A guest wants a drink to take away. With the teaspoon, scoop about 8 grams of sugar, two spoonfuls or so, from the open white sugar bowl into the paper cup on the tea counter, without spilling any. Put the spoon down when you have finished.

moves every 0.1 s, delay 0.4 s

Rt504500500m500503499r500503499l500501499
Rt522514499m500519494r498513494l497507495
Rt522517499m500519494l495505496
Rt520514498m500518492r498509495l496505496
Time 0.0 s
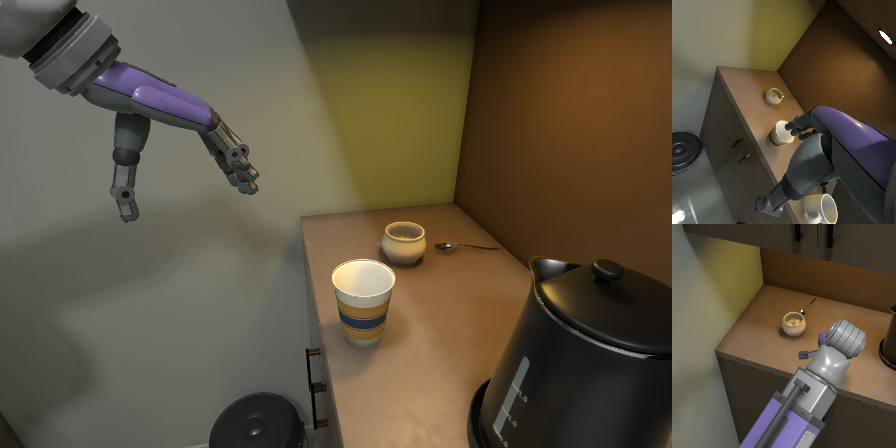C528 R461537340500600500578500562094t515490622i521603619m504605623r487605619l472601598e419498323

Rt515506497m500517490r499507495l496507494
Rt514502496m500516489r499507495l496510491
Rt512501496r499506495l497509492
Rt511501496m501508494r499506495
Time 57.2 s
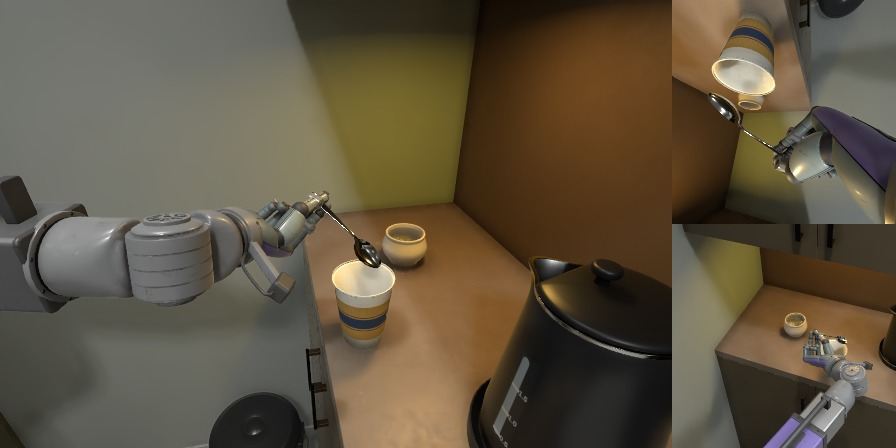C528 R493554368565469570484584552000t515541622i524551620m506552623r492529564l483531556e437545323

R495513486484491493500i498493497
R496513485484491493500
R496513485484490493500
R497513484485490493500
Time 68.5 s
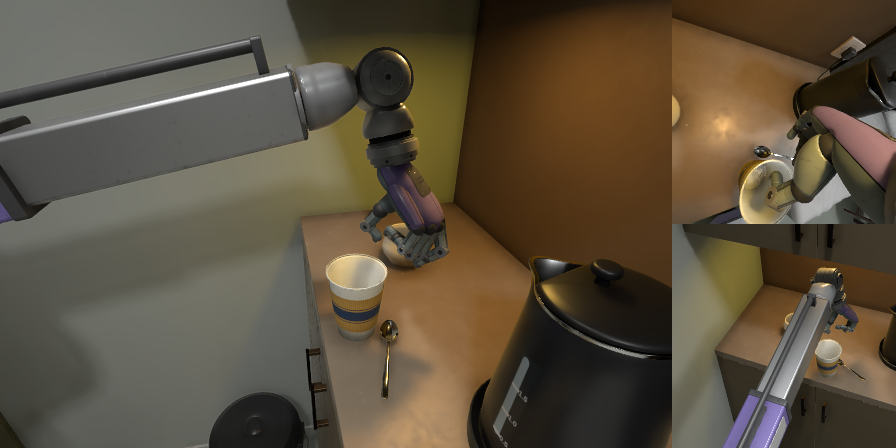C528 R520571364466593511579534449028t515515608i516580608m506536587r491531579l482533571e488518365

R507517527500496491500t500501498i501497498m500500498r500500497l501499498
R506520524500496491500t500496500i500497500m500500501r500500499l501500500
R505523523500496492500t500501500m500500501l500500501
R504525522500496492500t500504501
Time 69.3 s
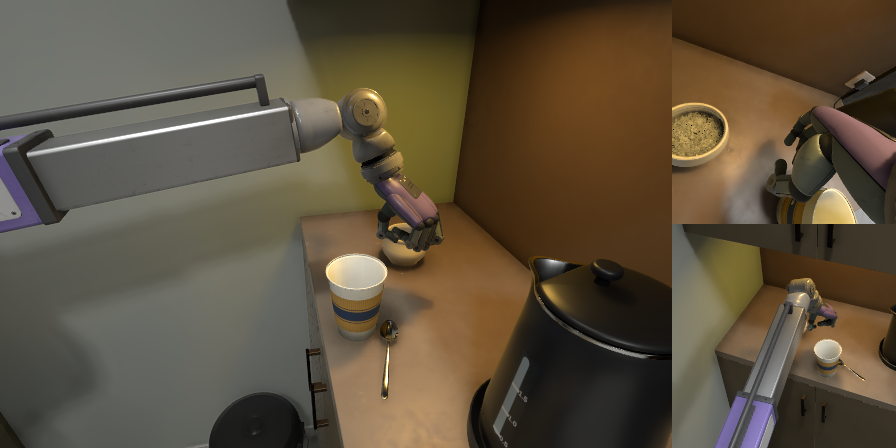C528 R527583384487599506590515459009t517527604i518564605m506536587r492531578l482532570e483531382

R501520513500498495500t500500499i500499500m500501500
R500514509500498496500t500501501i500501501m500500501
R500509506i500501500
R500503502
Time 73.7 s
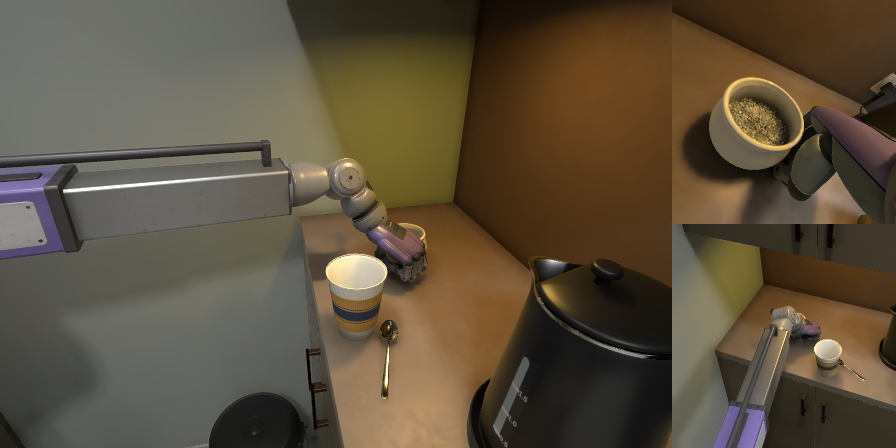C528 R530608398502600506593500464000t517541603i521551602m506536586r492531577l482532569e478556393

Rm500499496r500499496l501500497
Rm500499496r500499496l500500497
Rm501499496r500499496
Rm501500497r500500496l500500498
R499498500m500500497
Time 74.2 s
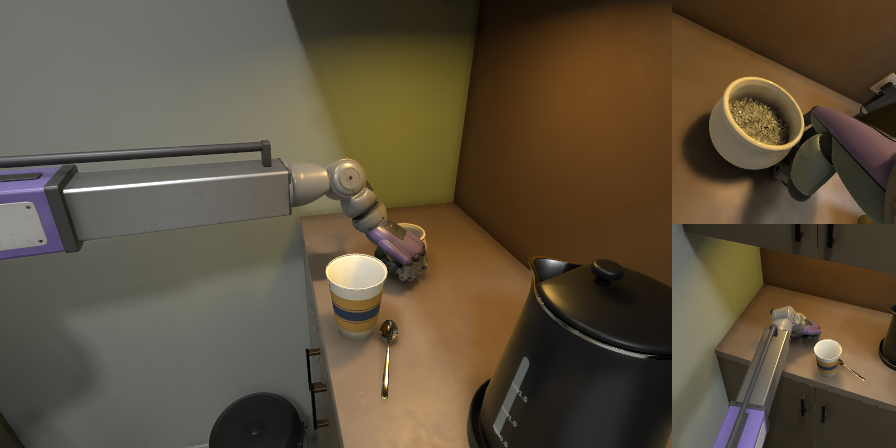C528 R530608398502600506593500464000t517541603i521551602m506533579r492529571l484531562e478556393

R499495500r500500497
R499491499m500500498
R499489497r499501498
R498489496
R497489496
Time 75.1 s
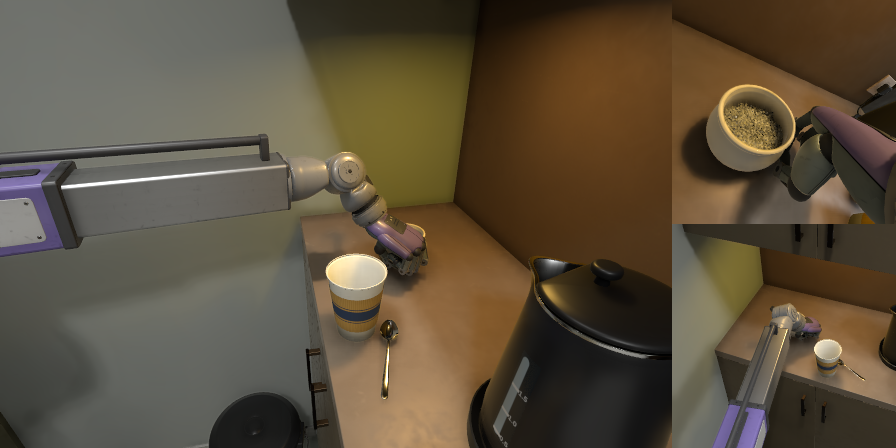C528 R530604398502600507593500464000t517541603i521551602m507532573r492529566l483531558e478553392

Rm500500503r500500501l501500504
Rr500500501
Rm500500502
R499498499t501500500i500501500l500501502
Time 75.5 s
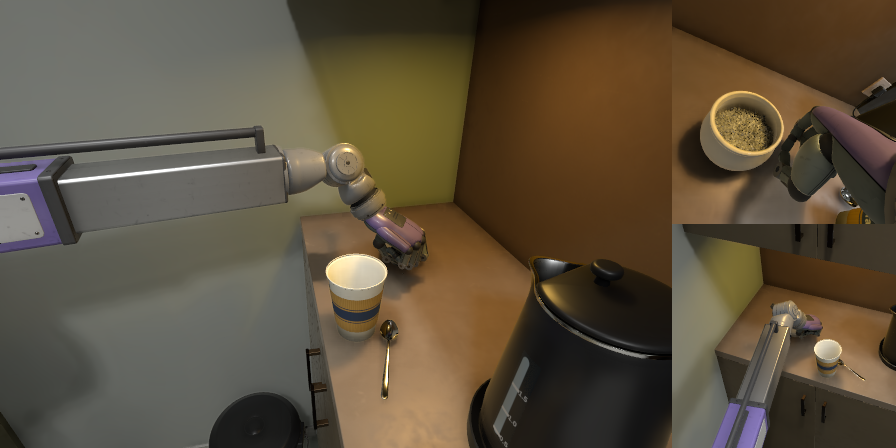C528 R529600396502600507593500464000t517540603i520552601m507533574r492529567l483531559e477550391

R499494499t500493503i499508503m499501503r500500502l500500502
R499489498t499483504i497520505m499503505r499501503l500501505
R498482497t498478503i496525504m499503506l500501506
R497477496t498483501i497520502r500501503l500501505
R496473495t499491500m500501503r500501503
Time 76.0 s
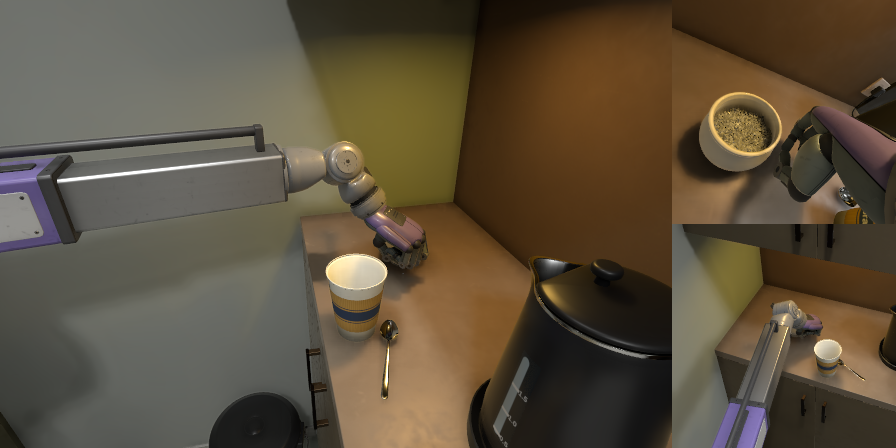C528 R529600396502600506593500464000t517540603i520552601m507533578r492530571l483531563e477549391

R495470495
R491467494m500500502r500500502l500501502
R488465493l500501502
R486464492
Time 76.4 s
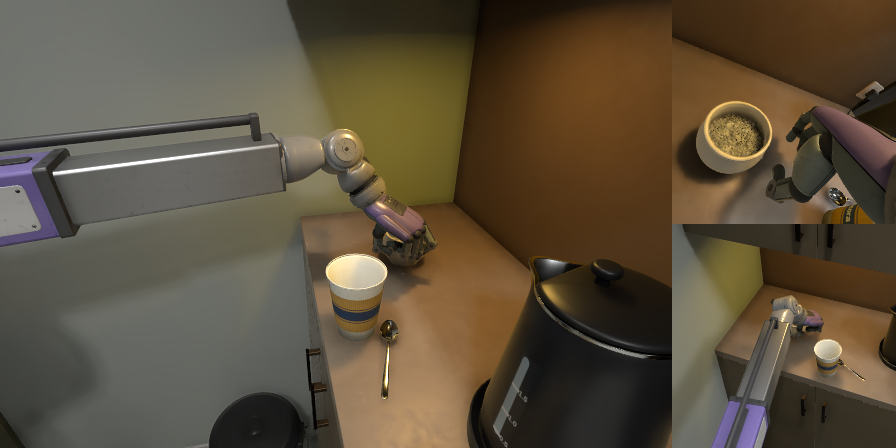C528 R529593395502600506593500464023t516519607i516577606m506536584r491531575l482531568e476544390

R486464492
R486466493
R487469493
R490476495
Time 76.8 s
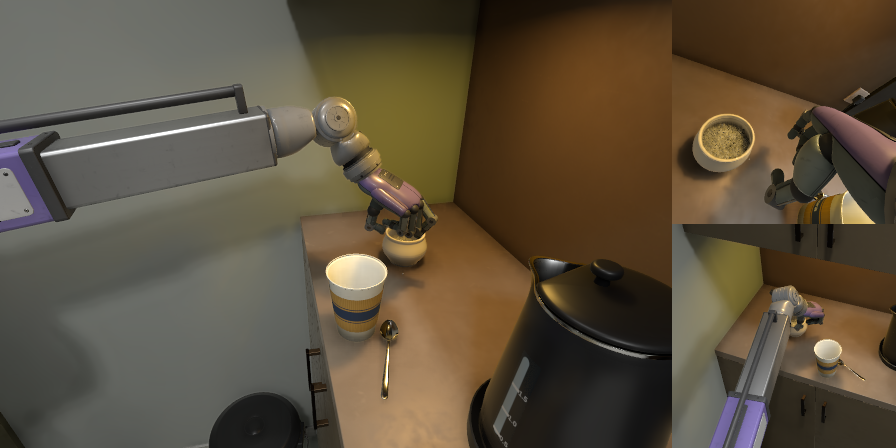C528 R525580393502600507593500464028t515516607i516580606m506536586r492531578l482532570e473532388

R494485497
R497493498
hold
hold
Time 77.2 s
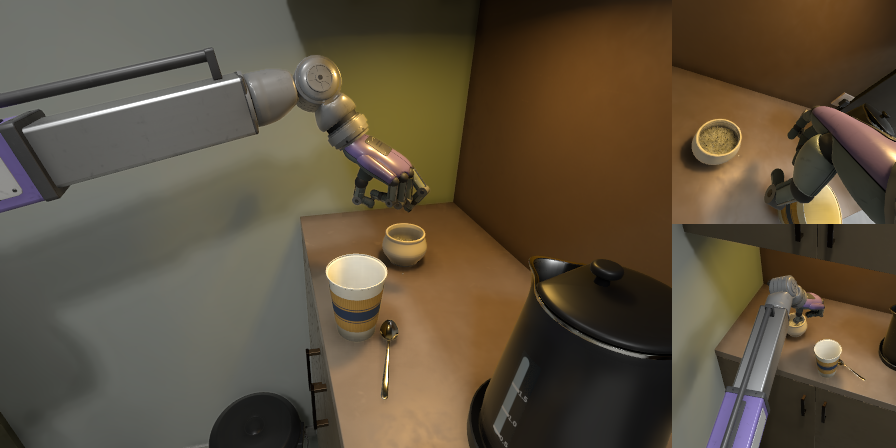C528 R520566390502600507593500464028t515516607i516580606m506536586r492531579l482532570e468520385

hold
hold
hold
hold
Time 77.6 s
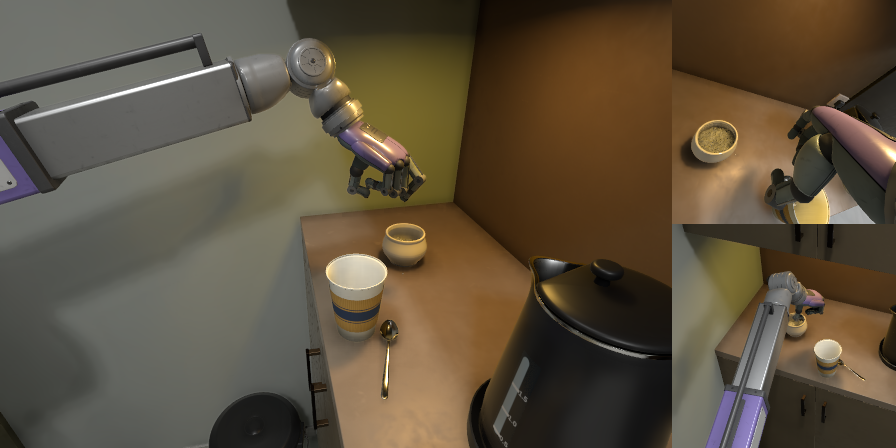C528 R518562389502600507593500464028t515516607i516580606m506536586r492531579l482532570e467517384

hold
hold
hold
hold
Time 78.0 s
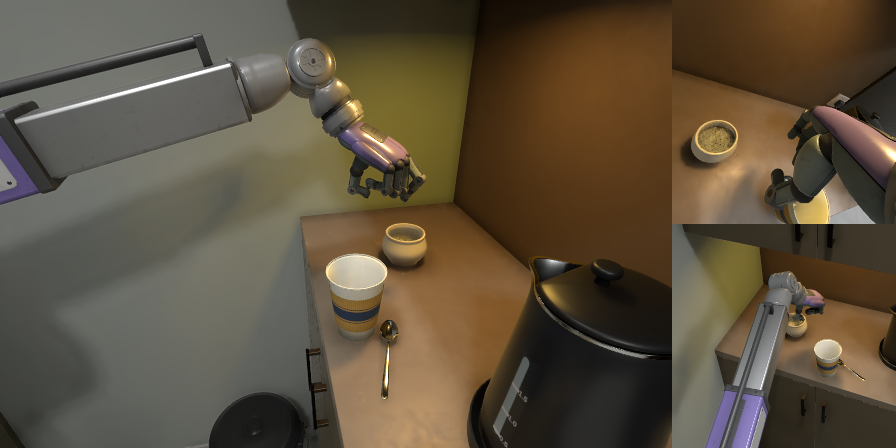C528 R519562389502600506593500464028t515516607i516580606m506536586r492531579l482532570e467517384

hold
hold
hold
hold
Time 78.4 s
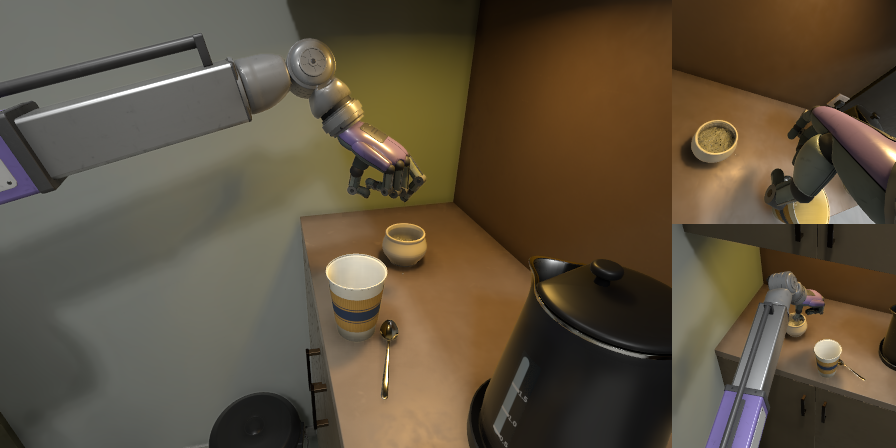C528 R519562389502600506593500464028t515516607i516580606m506536586r492531579l482532570e467517384

done
